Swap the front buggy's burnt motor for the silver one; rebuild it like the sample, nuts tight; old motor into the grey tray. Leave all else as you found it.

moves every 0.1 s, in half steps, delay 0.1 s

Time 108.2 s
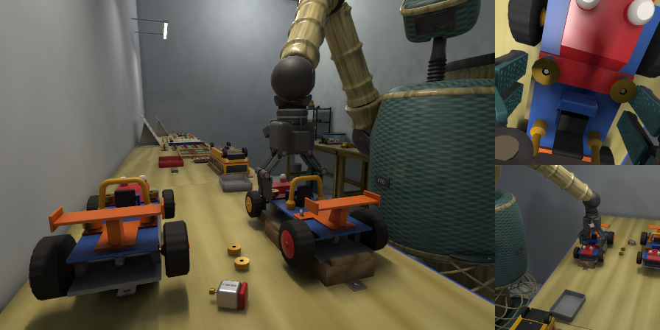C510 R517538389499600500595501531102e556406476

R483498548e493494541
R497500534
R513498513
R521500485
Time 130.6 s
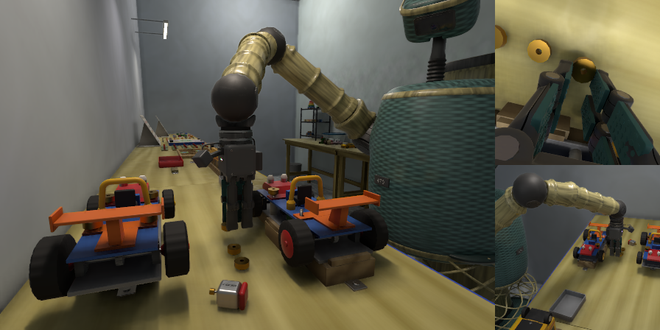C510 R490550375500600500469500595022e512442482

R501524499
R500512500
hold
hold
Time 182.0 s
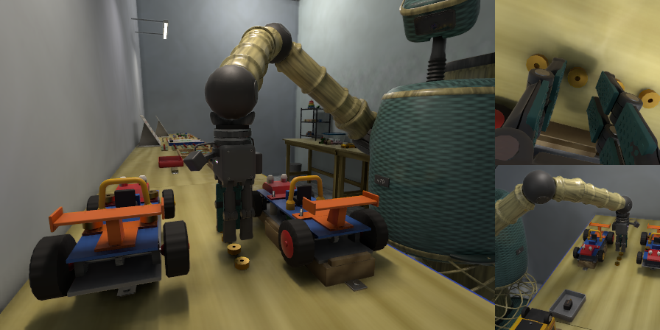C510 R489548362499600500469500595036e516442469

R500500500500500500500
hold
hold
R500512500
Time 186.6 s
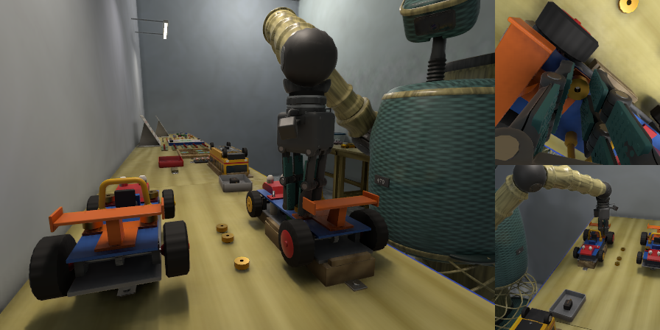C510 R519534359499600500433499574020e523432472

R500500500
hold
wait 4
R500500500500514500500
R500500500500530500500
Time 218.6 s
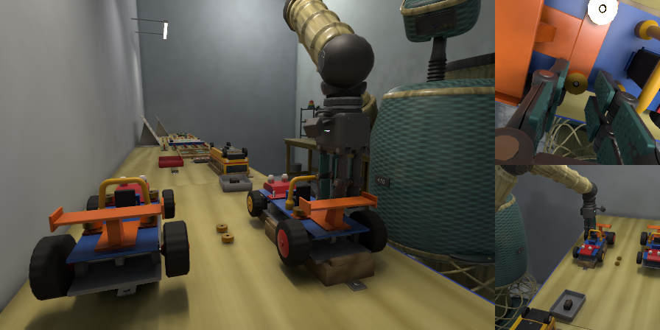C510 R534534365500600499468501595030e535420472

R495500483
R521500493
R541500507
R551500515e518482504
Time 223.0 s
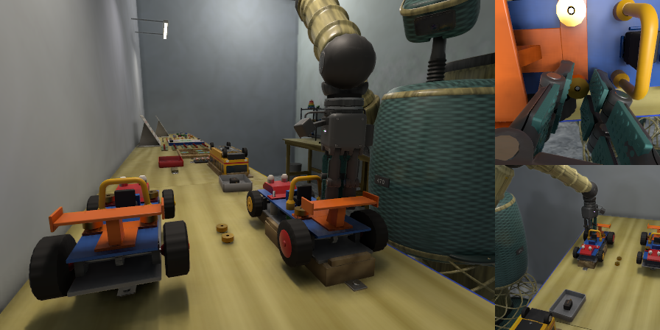C510 R536534365499600500503500600020e545414468

hold
hold
hold
R500500500500500500510
R500500500500500500509
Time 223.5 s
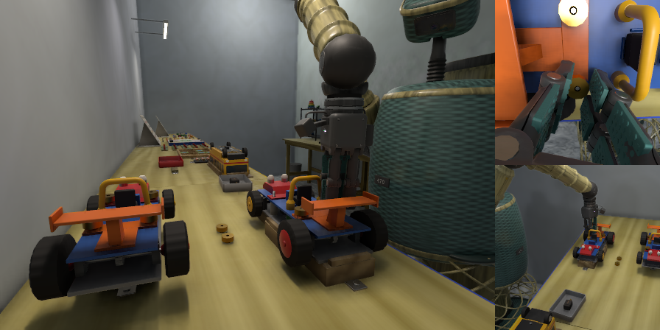C510 R536534365499600500502500600020e545415468

hold
hold
hold
hold
R500478500
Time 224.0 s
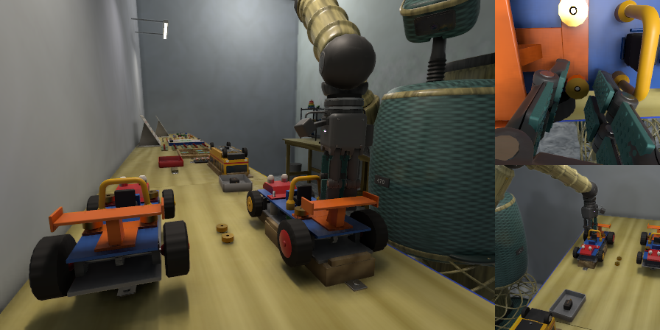C510 R536534365499600500502500600029e545415468

R500454500500498500500
R500428500500494500500
R494414503500490500500
R467414507500488500500e488494542
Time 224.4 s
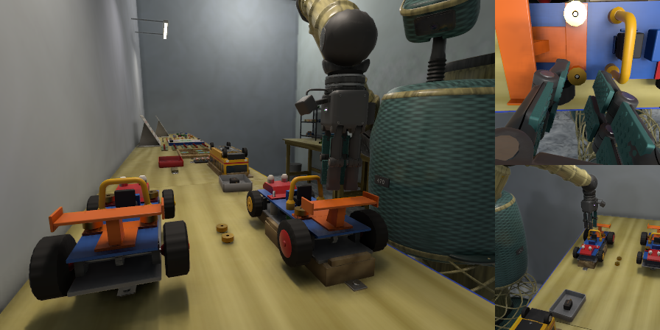C510 R535520365499600500498500600029e548411474

R440432514500484500500
R414474518500486500500
R402510520501488499507e447532521
R401530519501488499500e440542516
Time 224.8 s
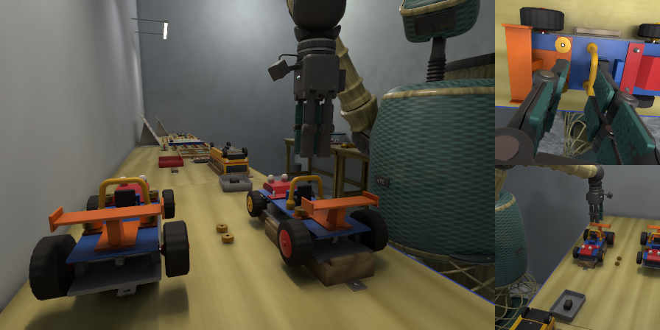C510 R519512369499600500487500599034e539415481

R399540520500488500500e445542512
R405546520500490503500e448542509
R412556519500490503500
R428574515500488500500
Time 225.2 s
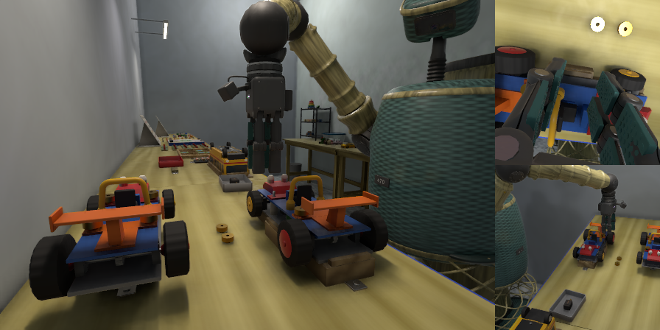C510 R500520373499600500480500598036e530422483

R448588509500488500500
R470594504499488501500e462544487
R487590501500490503500e468540487
R496570501501494501500
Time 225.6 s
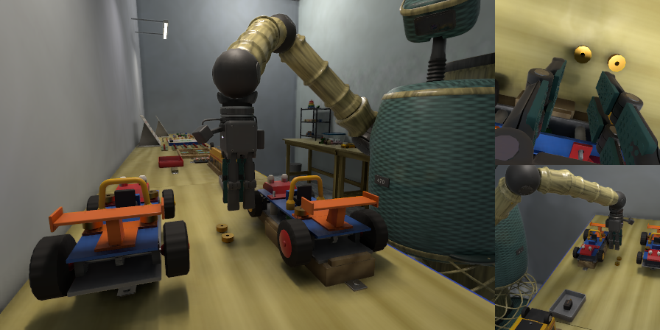C510 R490542375499600500471500596036e518434481

R500544500500496500500
R503520500
R501506501
hold
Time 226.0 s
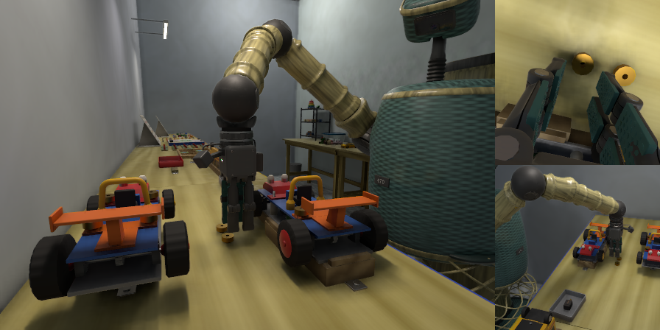C510 R490548375499600500469500595036e517437480

hold
hold
R500512500
R500524500
R501526499
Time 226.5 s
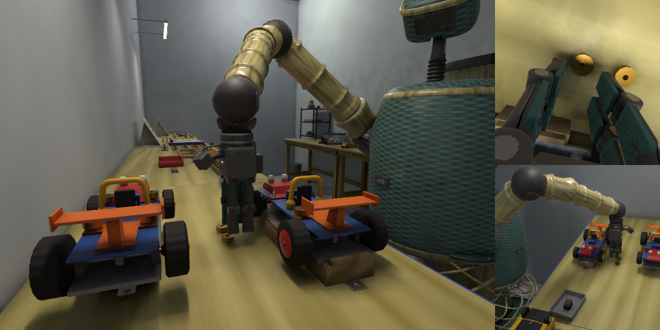C510 R490550375499600500469500595036e517437480

R501520499
R500512500
hold
hold
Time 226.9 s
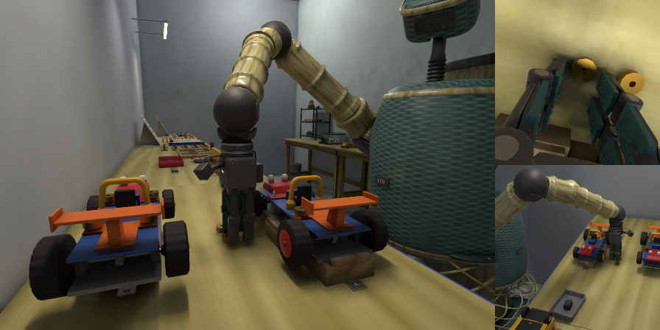C510 R490553375499600500469500595036e516438478

R500500500501500501475
hold
R500500500500500500500
hold
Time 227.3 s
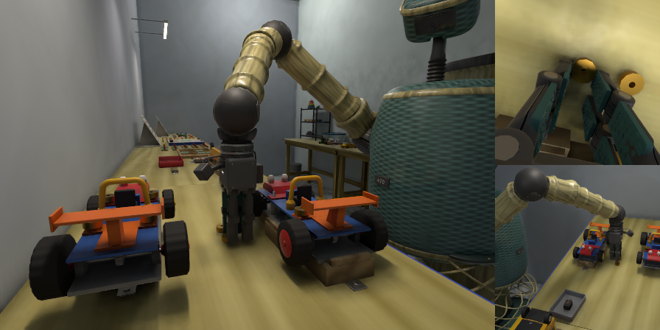C510 R490554375499600500469499595023e516438477

hold
hold
R501478499e501496510
R503454500e507486516
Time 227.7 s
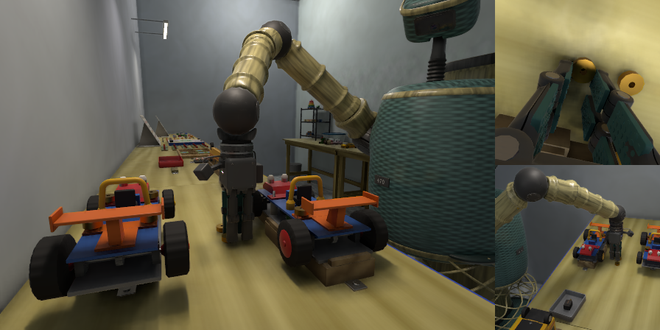C510 R490552375499600500469500595022e516438478

R508428506e517470523
R518412510500498500500e527460530
R538414519e534454537
R558424527e536452543
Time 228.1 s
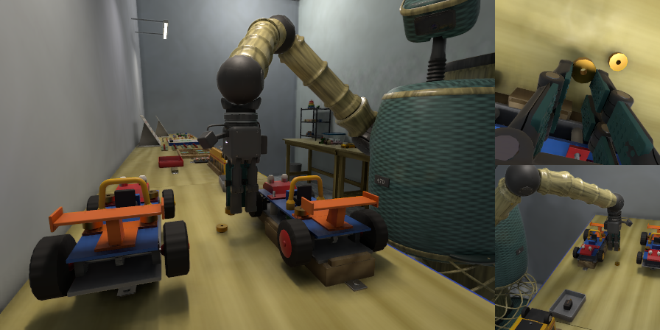C510 R494535377499600500468500595022e522430485

R576444537e539450546
R587462543e541454547
R590472546501498499500e539458546
R590478546e539462543
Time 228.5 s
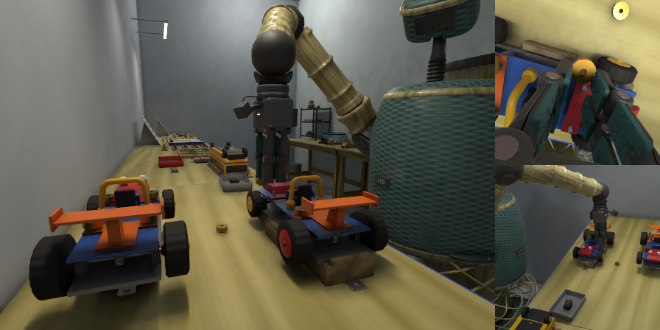C510 R512525386498600500468500595022e531419495

R587490543e535466538
R577506539e528476529
R549522524e513490513
R521532510
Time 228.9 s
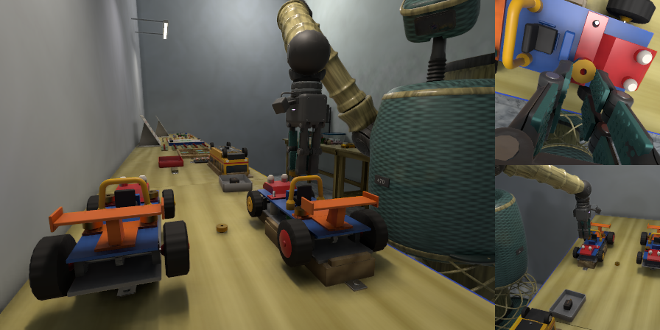C510 R527525393498600500467500595022e537414501

R504524501
hold
hold
hold
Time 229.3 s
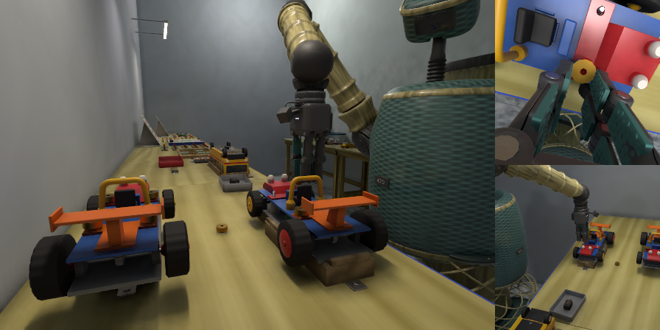C510 R528529394499600500467500595022e536414500

hold
R503502500
R506502503
R508504503
R508504503
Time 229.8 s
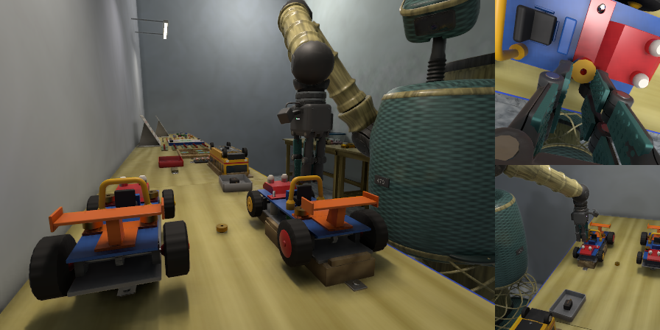C510 R529529394499600500467500595022e537414500

R508504503
R508502503
R507504501
R506508500
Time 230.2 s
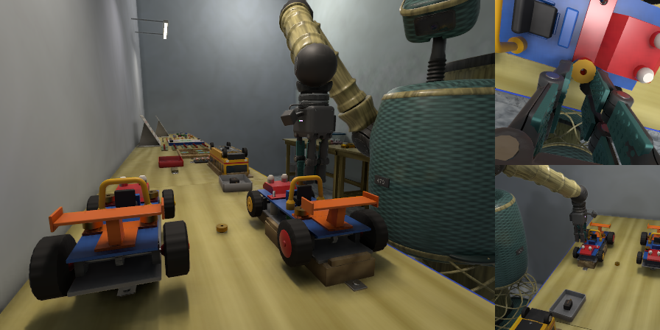C510 R531530395499600500467500595022e537413500

R504510501
R501510501
R500508500
R500508500
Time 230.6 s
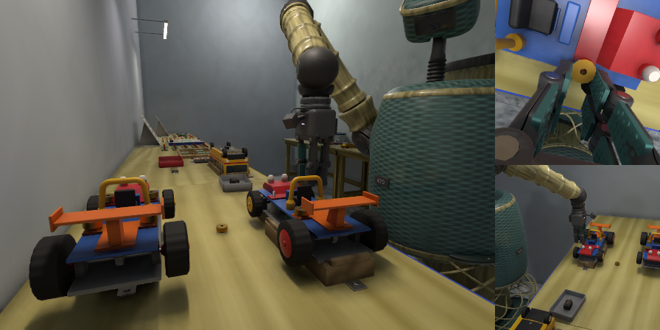C510 R531532395499600500467500595022e537413499

R500510500
R500510500
R500506500
R500500500
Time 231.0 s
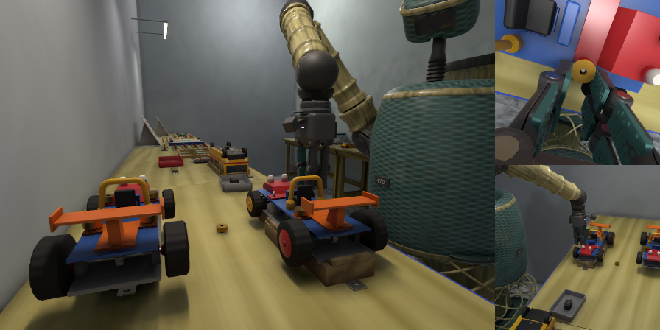C510 R531534395499600500468500595022e537414498

hold
hold
hold
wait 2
R501500496500516500500
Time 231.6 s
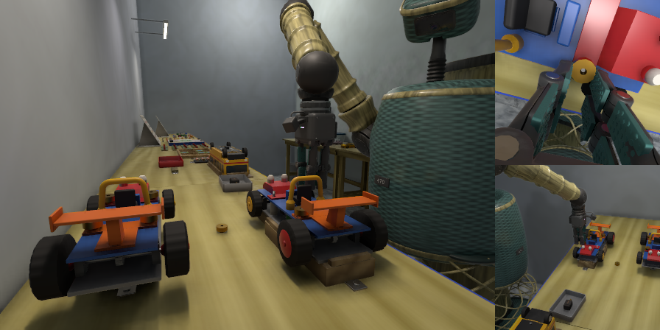C510 R531534395499600500467500595022e537414498

R503500494500532500500
R501500493500538500500
R501500493500538500500e526484480
R501500493500536500500
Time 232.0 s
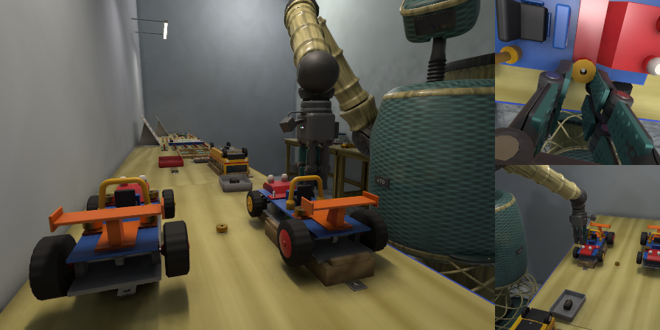C510 R531534394499600500486500599022e542411495

R500500494499534501500
R500500497499522501500
R500500497500508500510
R500500500500502500507
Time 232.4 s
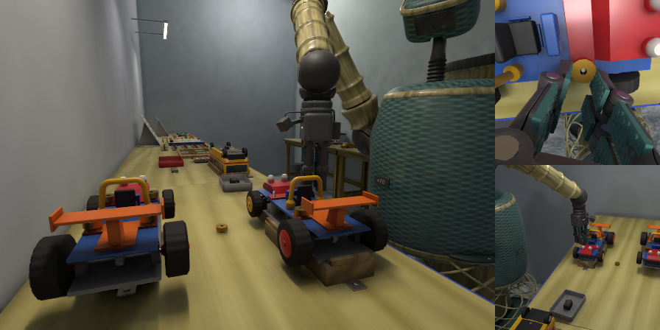C510 R531534393499600500510500600023e547408491

hold
hold
hold
hold
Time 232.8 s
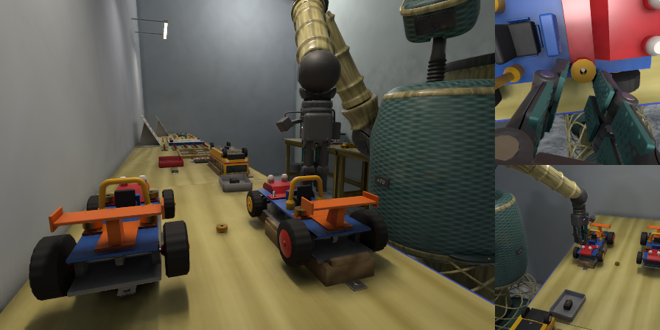C510 R531534393499600500510500599029e547407491

R500478500500498500500
R493456499500496500500e498498524
R465450493500490500500e481510527
R431458487500486500500e463522519
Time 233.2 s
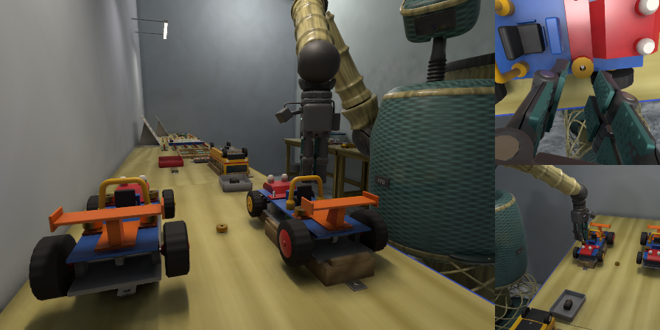C510 R528526393499600500506500600029e546408495

R404476482500484500500e450532507
R393492482500484500500e443540497
R390500482500484500500e442544490
R388502481500484500507e445546487
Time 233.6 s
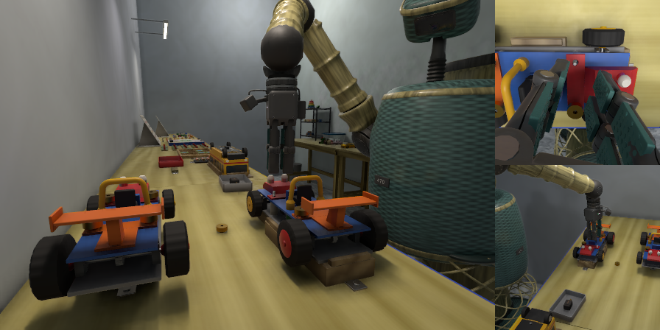C510 R509523389499600500496500600029e538414496

R390504479500484500500e446548483
R393514479500484503500e446552480
R404540482500482503500
R424568488499480501500
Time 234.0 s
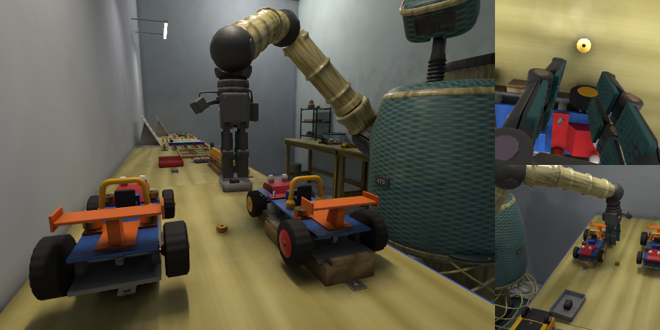C510 R485525385500600500483500599036e525425493

R452586491499482501500e455554480
R479592496500484503500e465546481
R494576497500488503500e477532486
R501550499e486520491
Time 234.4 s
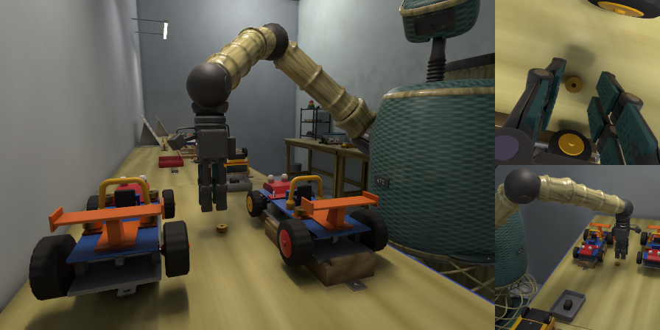C510 R476545384499600500470500595036e514438487

R503522500499498501500e494508497
R501506501500498500500
hold
R501500499
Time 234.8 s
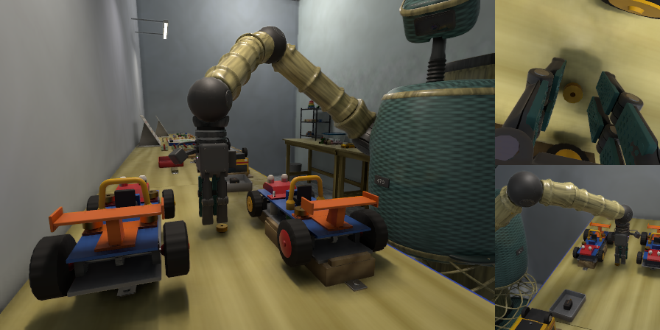C510 R476548384499600500469500595036e513439487

hold
hold
R500512500
R500522500
R500526500
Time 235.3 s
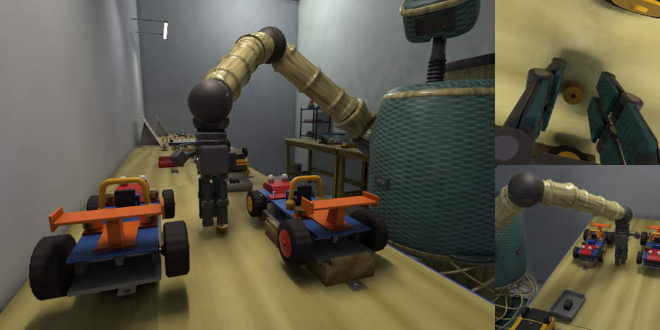C510 R477550384499600500469500595036e513440486

R500520500
R500512500
hold
hold
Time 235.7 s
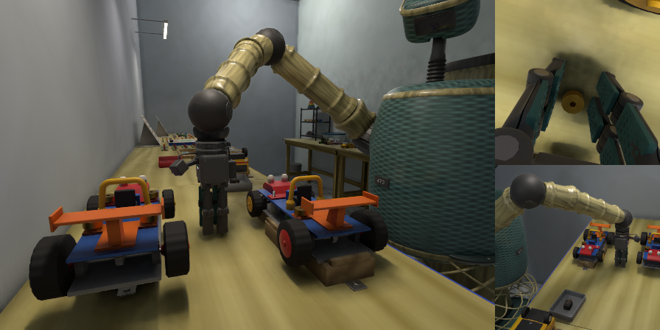C510 R476553384499600500469500595036e512441485

R500500500500500500475
hold
hold
hold
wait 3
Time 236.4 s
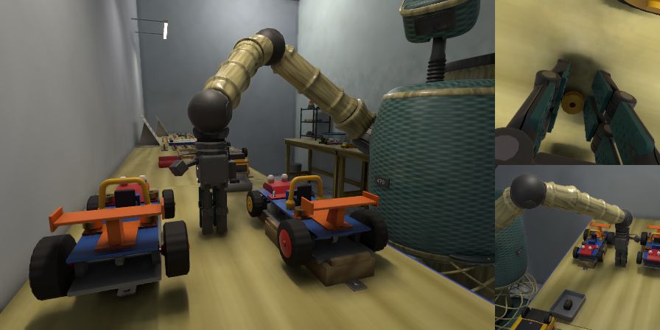C510 R476553384499600500469500595023e512441485

hold
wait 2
R500476500500496500500
R503452500500492500500e508484517
R517426500500484500500e514476526
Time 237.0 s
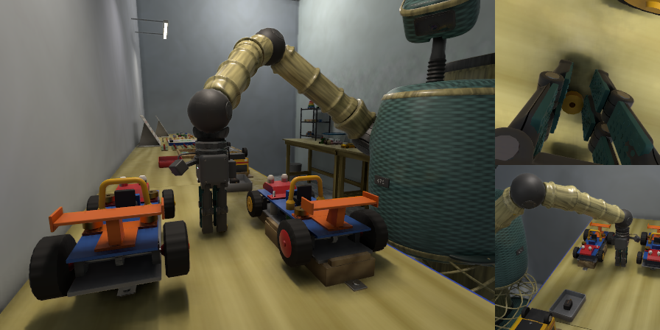C510 R476552384499600500468500595022e512441486

R534414497500474500500e520468528
R558418496500470500500e525464526
R579430495500470500500e528464520
R591448495501472499500e527468516
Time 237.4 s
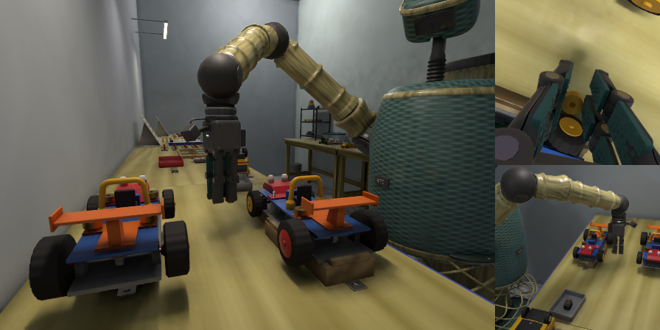C510 R484535383499600499452500588022e517434492

R588462495501474499500e523472512
R565488495501478499500e510488504
R538510496501482499500
R516516499
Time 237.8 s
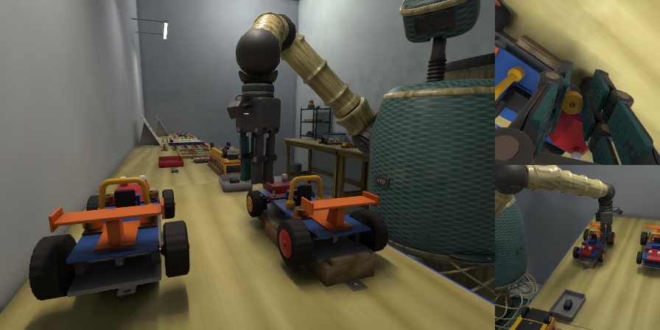C510 R501527382498600500436499577022e522428494

hold
hold
hold
hold
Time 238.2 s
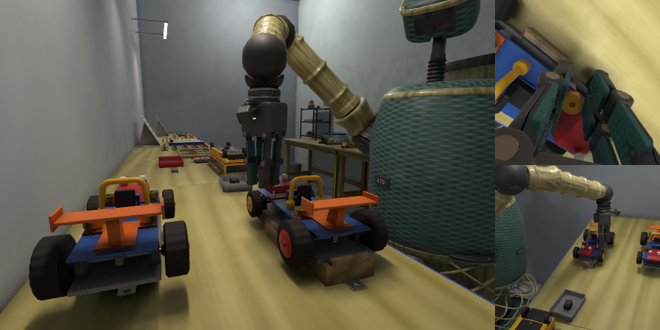C510 R503529382499600500433499574022e521428494

R504502501
R507504504
R507504507
R507502507
R508502506
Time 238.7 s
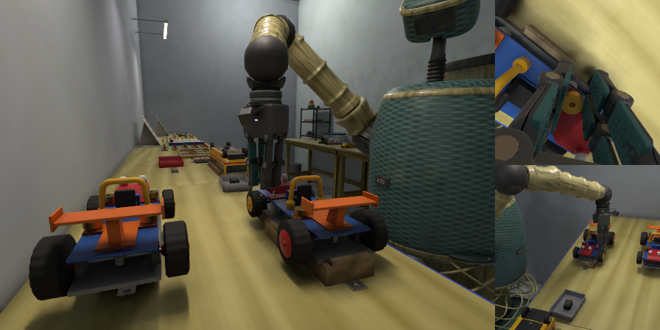C510 R504529383499600500433499574022e521428494

R507504504
R504506504
R504508504
R503508503
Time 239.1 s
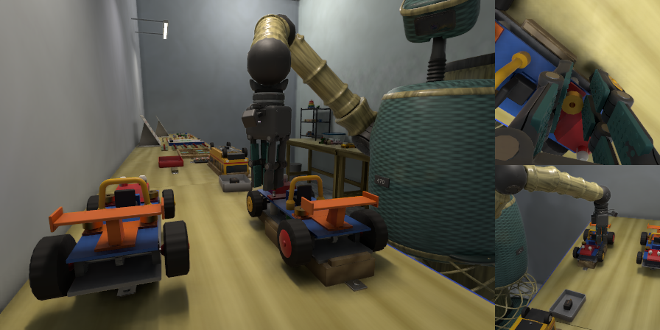C510 R505530384499600500433499574022e522428495

R503508500
R501510499
R500510500
R500510500
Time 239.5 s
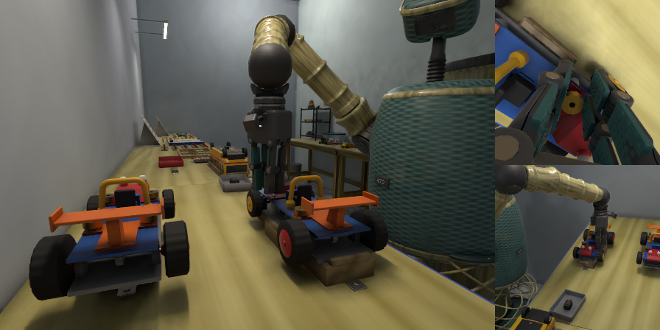C510 R506533385499600500433499574022e521428495

R500510500
hold
R500500500
hold
hold
